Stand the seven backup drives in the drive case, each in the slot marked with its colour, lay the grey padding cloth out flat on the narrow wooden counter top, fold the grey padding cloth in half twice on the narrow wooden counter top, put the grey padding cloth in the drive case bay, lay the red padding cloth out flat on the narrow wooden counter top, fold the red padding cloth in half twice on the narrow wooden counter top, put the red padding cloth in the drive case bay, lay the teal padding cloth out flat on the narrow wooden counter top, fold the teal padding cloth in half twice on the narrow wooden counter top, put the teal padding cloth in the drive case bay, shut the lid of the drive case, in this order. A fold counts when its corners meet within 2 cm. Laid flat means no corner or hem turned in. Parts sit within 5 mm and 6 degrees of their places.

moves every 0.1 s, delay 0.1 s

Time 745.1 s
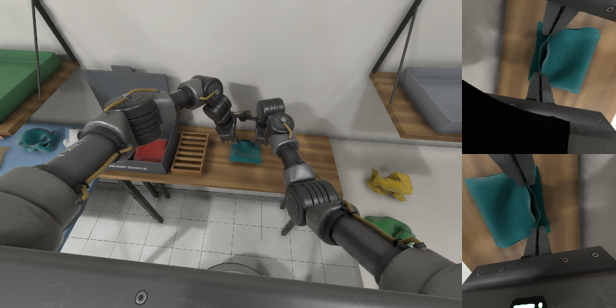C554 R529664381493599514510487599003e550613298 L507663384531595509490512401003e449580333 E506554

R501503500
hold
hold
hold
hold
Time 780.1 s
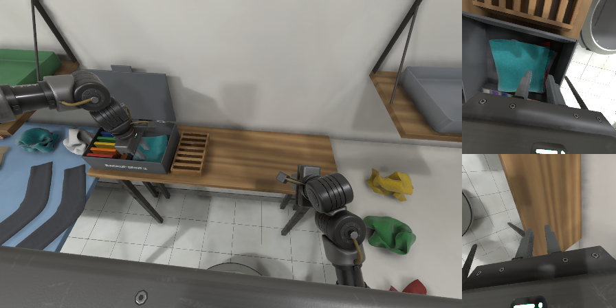C554 R553646329497582556508444582024e572643235 L422648360509599510490510401033e375555315 E506554

L502475499503500501500
L503474500504500501500e496484498
Re499499500 L503476499504500501500
L502481499503500500500
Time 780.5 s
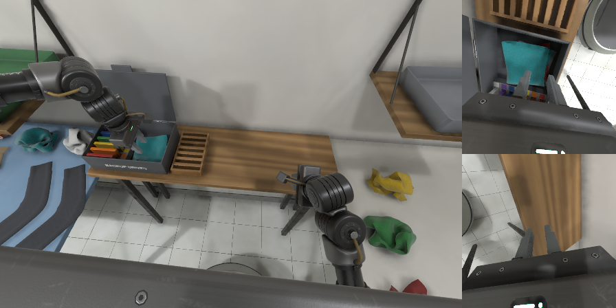C554 R553645329497582556508444582024e572643236 L423638360507599514490514402033e373551314 E506554

L501486500502500500500
L500494500
hold
hold
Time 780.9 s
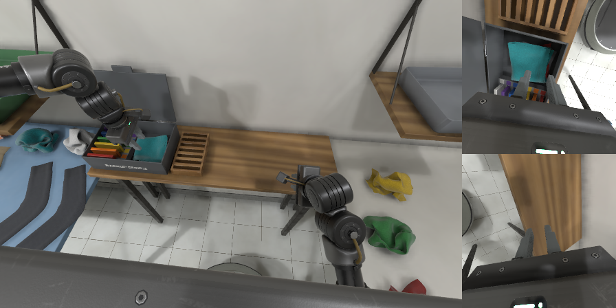C554 R553646329497582556508444582024e572643235 L423634359507598516490517402033e372548313 E506554

hold
hold
L500498501501497500506
L499495502501495499510
L497491504501491499500
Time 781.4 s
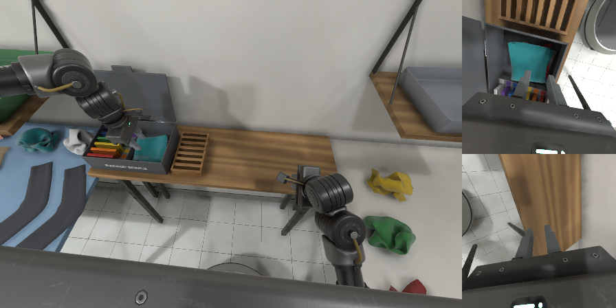C554 R553646329497582556508444582024e572643235 L423634360507598516491517402038e372548313 E506554

L495487506501488498505
L495485507501486498500
L495484508501485498505
L495485508501484498500
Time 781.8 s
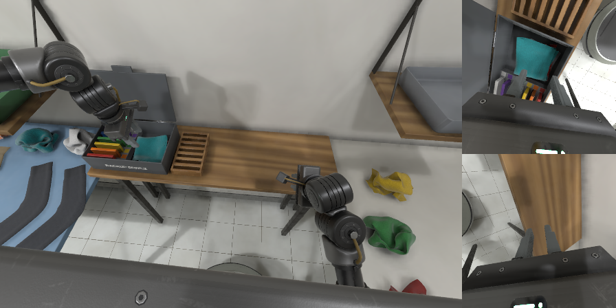C554 R553646329497582556508444582024e572643235 L421630362507598519507519402048e371546312 E506554

L494485508501484498505
L494484508501485498500e500488499
L494484507501485498500e502483500
L495485507501485498500
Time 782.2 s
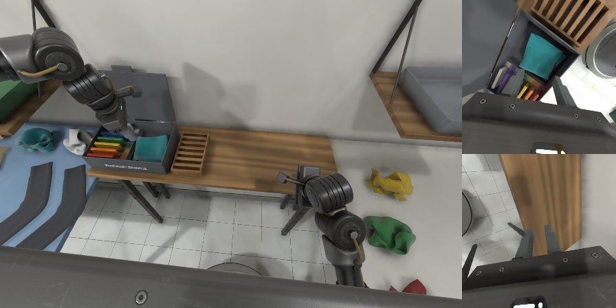C554 R553646329497582556508444582024e572643235 L419623365505597522529519406058e371543312 E506554

L496486507501486498500
L497489505500490499500
L497493503500493500503e502493501
L498497502e502494501
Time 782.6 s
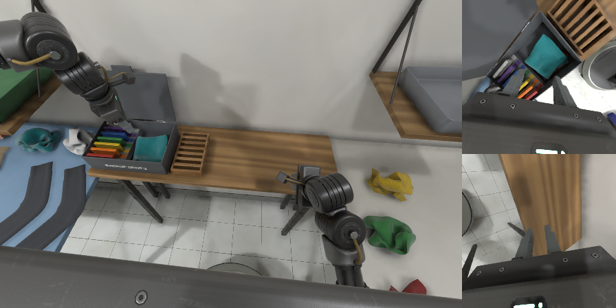C554 R553646329497582556508444582024e572643235 L417617368503597523547519414058e371538312 E506554

hold
hold
L500500500500500500503
L500500500500500500503
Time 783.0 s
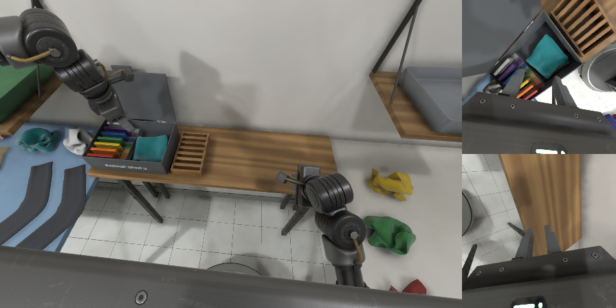C554 R553646329497582557508444582024e572643235 L417617368502597524549520415058e372537312 E506554

L500500500500500500503
hold
hold
L499496503501502500495
L498491506503505501491
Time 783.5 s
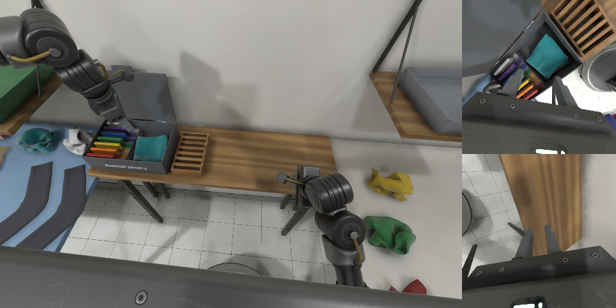C554 R553646329497582556508444582024e572643235 L417617368502597524549520415061e372537312 E506554

L496485512505508503500
L494480516507512504495
L493476520508514504500
L492474522509515505496
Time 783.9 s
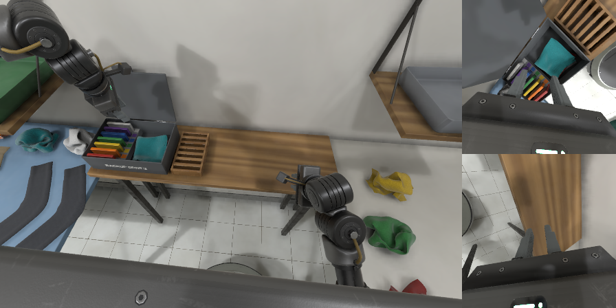C554 R553646329497582556508444582024e572643235 L415610374502595531536528411047e371535311 E506554

L492474522509515505500
L493475522509514505497
L494478523509513504500
L495480524508511504497
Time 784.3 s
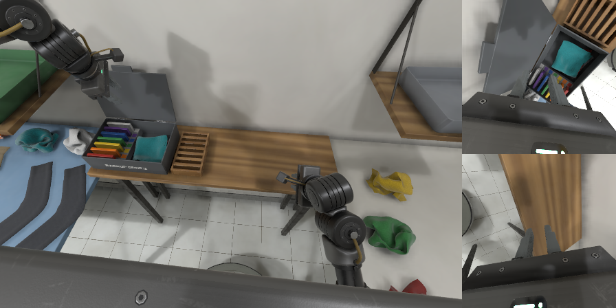C554 R553646329497582557508444582024e572643235 L412600383504591542515541410040e370532309 E506554

L495485524507509503500
L496488525506507503497e505495504
L496490526506506503500e506495505
L497490526506505503500
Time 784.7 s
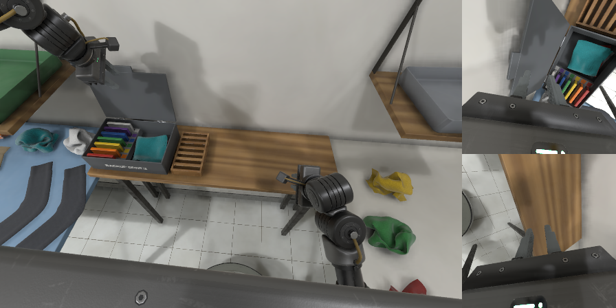C554 R553646329497582557508444582024e572643235 L410594393505587549502549413034e370531309 E506554

L497490525506505503500
L497491522505505503500
L497493518504504502500
L498496512503503501497
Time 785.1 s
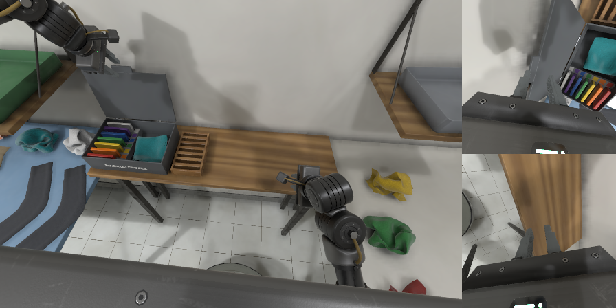C554 R553646329497582556508444582024e572643235 L408590403506583555493556417034e374530312 E506554

L499498506502501501497
L500499501501500500497
hold
hold
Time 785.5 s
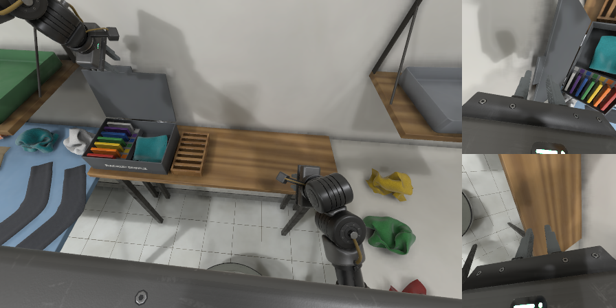C554 R553646329497582556508444582024e572643235 L408590405506582557492557418031e374530313 E506554

hold
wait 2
L500501501
L500503503
L501507505
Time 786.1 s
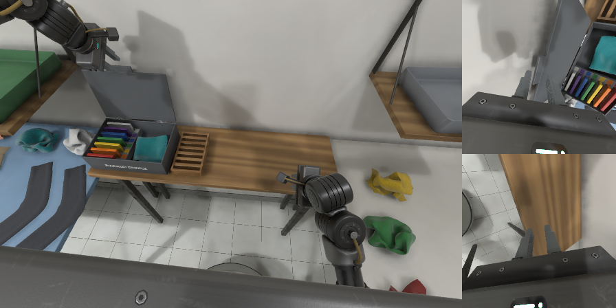C554 R553646329497582557508444582024e572643235 L408590405506582557492557418031e374530313 E506554

L501509506
L501510507
L501510507
L501510504
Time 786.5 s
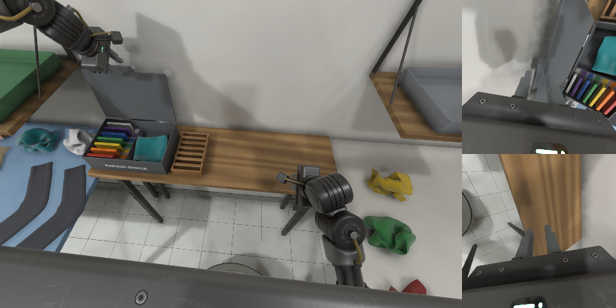C554 R553646329497582556508444582024e572643235 L408594408506582557492557418031e375532314 E506554

L500507501500500500496
L500503496
L499501492500500500494
L499500489
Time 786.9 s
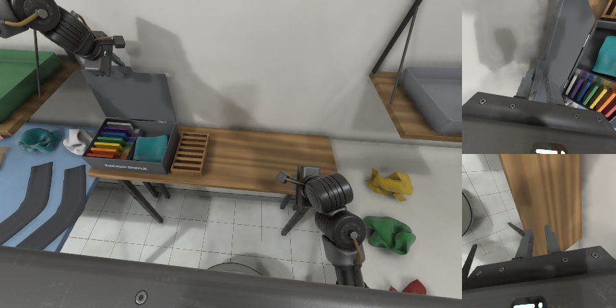C554 R553646329497582556508444582024e572643235 L408596408506582557492557418025e376533315 E506554

L499500488
L499499488501500500500
L499499487501500500497
L499499486
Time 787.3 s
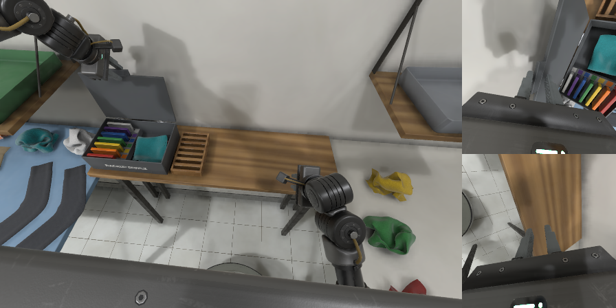C554 R553646329497582556508444582024e572643235 L408596403506582557492558419022e372533312 E506554

L498500486
L498500486501500500500e491498490
L499501486
L499501485501500500500
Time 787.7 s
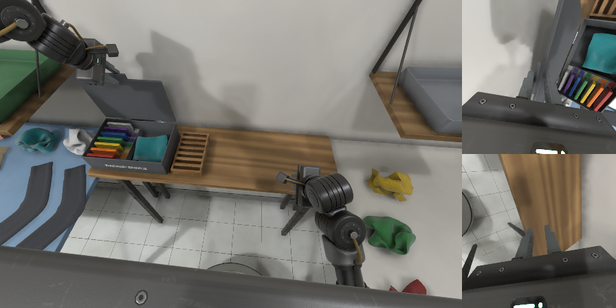C554 R553646329497582556508444582024e572643235 L407596397506581558492559419022e368533308 E506554

L498502484501500500497
L498503483502500500497
L498504483502500500500
L499504483502501499500
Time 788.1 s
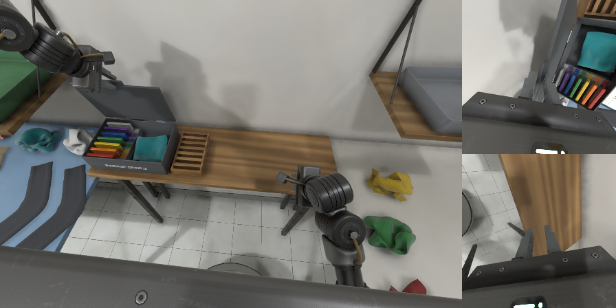C554 R553646329497582556508444582024e572643235 L406597391506580560492560421019e364534303 E506554

L499504485502500499500
L499503488502500500500
L500501492
L500501496
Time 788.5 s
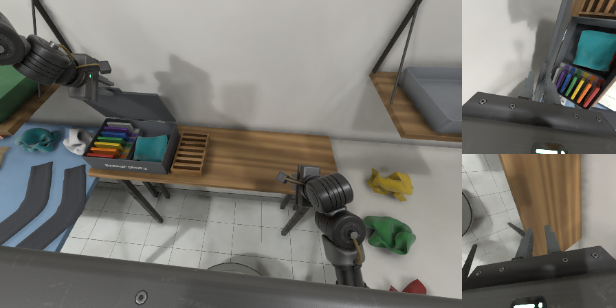C554 R553646329497582556508444582024e572643235 L406598385506578562492563422019e360537298 E506554

L500500499
hold
hold
L500501496
L499503492501500500500
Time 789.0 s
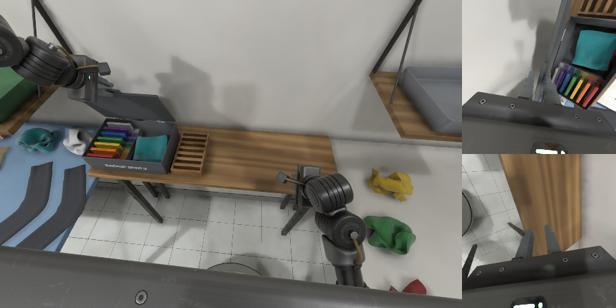C554 R553646329497582556508444582024e572643235 L406598384506578562492563422019e359537297 E506554

L499507485502500500500
L498509480503500499500
L498512477503500499500
L497513476504500499500
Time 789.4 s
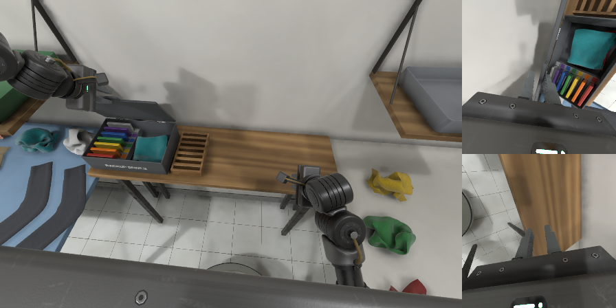C554 R553646329497582556508444582024e572643235 L405601378507576565493565424019e356539293 E506554

L498515476505500500500
L498517476505500500500
L498519477505500500500
L497519478506500499500
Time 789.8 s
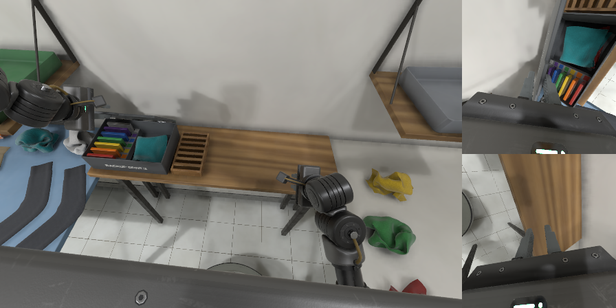C554 R553646329497582556508444582024e572643235 L404609367507571570493570429019e350546281 E506554

L498520480506500499500
L498522481506501499500
L499523482506501499500
L499523483507500499500
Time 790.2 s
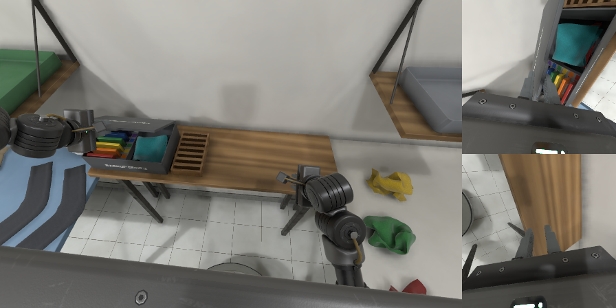C554 R553646329497582556508444582024e572643235 L404617360508566575493575435019e347550274 E506554

L499524485506500499500
L499524487505500499500
L499523489505500499500
L499521491505500500500
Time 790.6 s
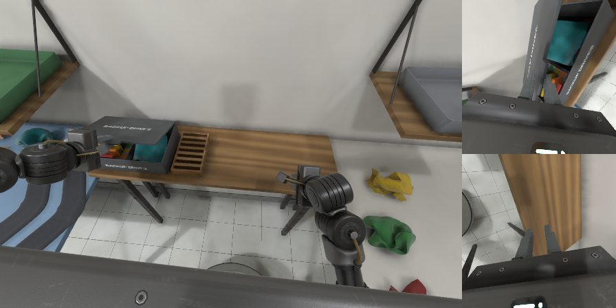C554 R553646329497582556508444582024e572643235 L403626354508560580494580441019e346554268 E506554

L499520493505500500500
L499519494504500499500
L500518495504500499500
L500516496504500500500
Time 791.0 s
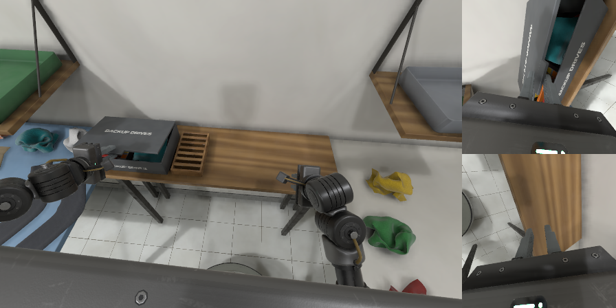C554 R553646329497582556508444582024e572643235 L403635351509555583495584445019e347559270 E506554

L500513497503500500500
L500511498503500500500
L500510499
L500510499502500500500
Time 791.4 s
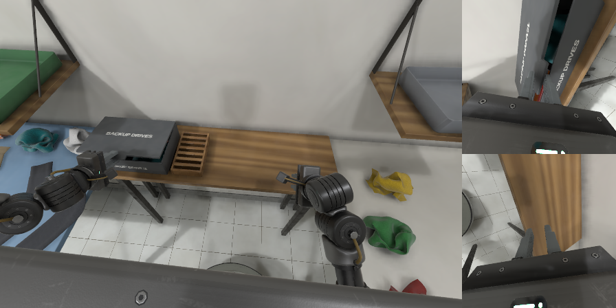C554 R553646329497582556508444582024e572643235 L402640350509551585495586449019e348564273 E506554

L500509499
L501508499502500499500
L500507499
L500507500502500500500
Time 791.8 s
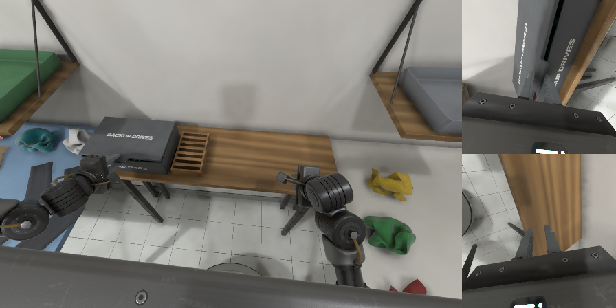C554 R553646329497582556508444582024e572643235 L402644349509549587495587451019e350568275 E506554

L500506500
L500505500502500500500
L500504500
L501503500
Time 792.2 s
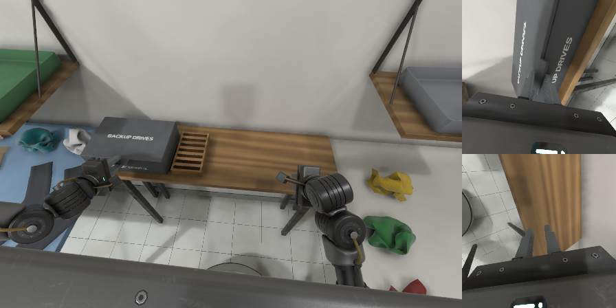C554 R553646329497582556508444582024e572643235 L402647349509547588495588453019e351571277 E506554

hold
hold
L500500499
hold
hold
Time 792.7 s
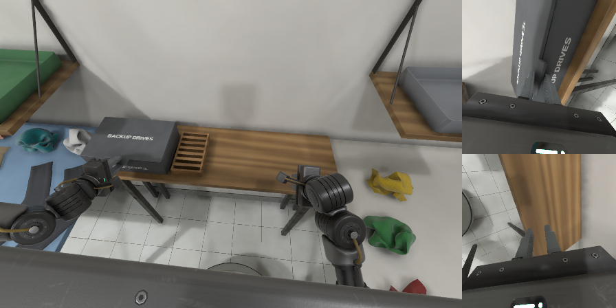C554 R553646329497582556508444582024e572643235 L403647349509547588495588453019e351572277 E506554

R500499500500500500510 L500500498500500500510
R500499499500500500519 L499500495500500500519
R500499498 L499500491
R500499497501500500519 L499499487500500500530
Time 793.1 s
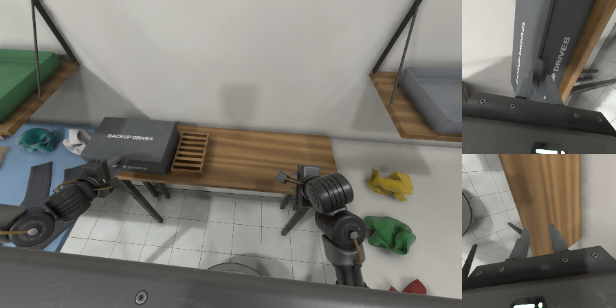C554 R553646329497582556508444582043e572643235 L402647348509547588495588453032e351572276 E506554

R500498497 L499498484
R500497496502500500518 L498497481499500500521
R499496494502500500500 L498496479498500500500
R499496493502500500519 L497493477498500500523
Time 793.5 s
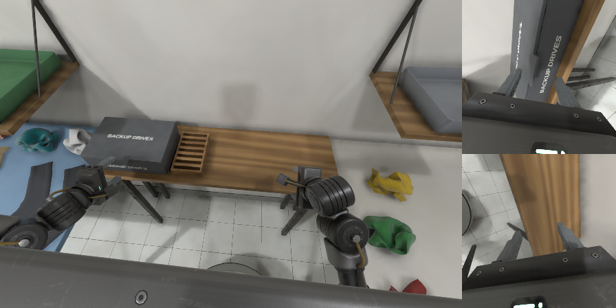C554 R553645327497581558508442581075e573643234 L402646341509548587495588452073e350572273 E506554

R499495492502500500500 L498492475497500501500
R499495491503500500515 L497490474497500501517
R499495491503500500500 L498489476496500500500
R499495491503499499506 L498487478496500500506
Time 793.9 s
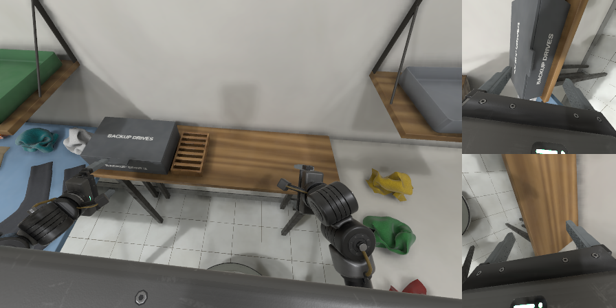C554 R553643324497579561508439579103e577643231 L401643331509552585495586448104e347568268 E506554

R499494492503500499500 L499486483496500500500
R499495493502500500500 L499485487497500500500
R500497495502500500500 L499487492497500500500
R500498497 L500492494
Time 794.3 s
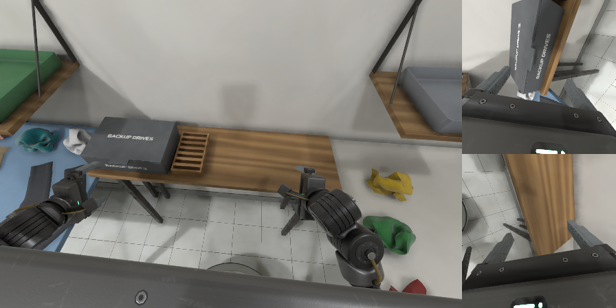C554 R552641321498577564508436577109e581642229 L400637324509556582495583444110e345562261 E506554

L500496497
hold
hold
hold
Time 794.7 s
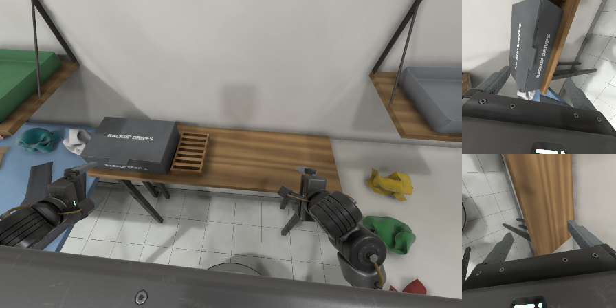C554 R553640320498576564507436576109e582642228 L400636323509557582495582443110e344559258 E506554

hold
R500500499
hold
R500500500
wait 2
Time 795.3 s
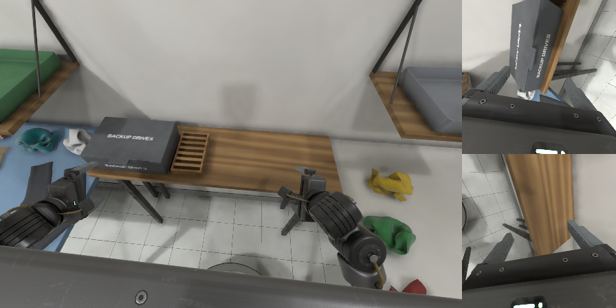C554 R552640320498576564507436576109e582642228 L400636323509557582495582443110e344559259 E506554

hold
hold
hold
hold
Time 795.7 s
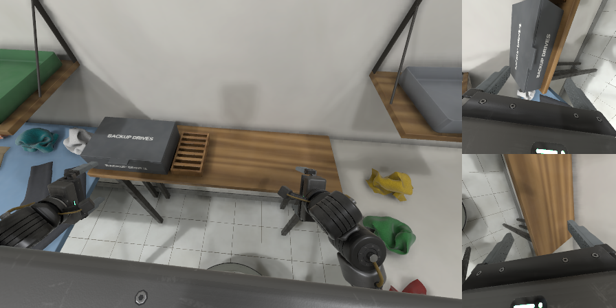C554 R552640320498576564507436576109e582642228 L400636323509557582495582443110e344559259 E506554

hold
hold
hold
hold
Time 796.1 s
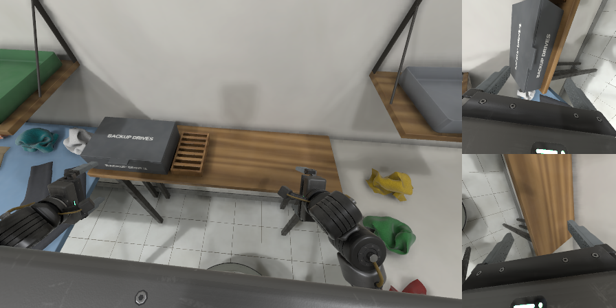C554 R552640320498576564507436576109e582642228 L400636323509557582495582443110e344559259 E506554

done
